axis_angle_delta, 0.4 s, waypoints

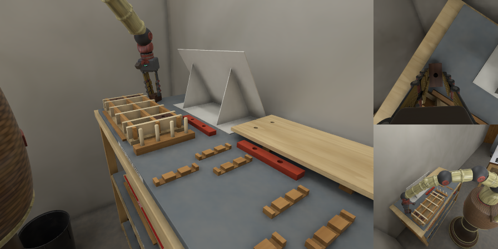R 802 314 70, 16 6 -98, 37 -93 0, 36. Base. Camera 184 -571 321, 64 67 -38, 71 -70 -3

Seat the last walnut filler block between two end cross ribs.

position: 0.0 0.0 0.5; rotation: 0.26 0.05 0.96 0.5; gripper: 0.0
base: -0.1 -0.1 0.0
